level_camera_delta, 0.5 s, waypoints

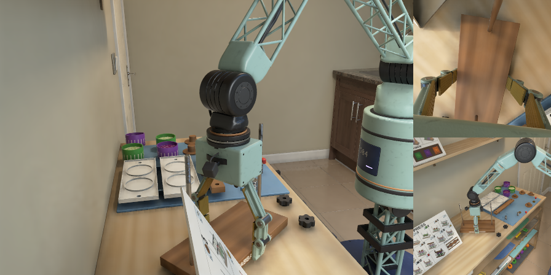R 39 469 662, 0 100 0, -76 0 64, 139. Camera 486, -1 32 95, 100 3 0

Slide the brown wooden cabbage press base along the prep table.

R504495501500474500491
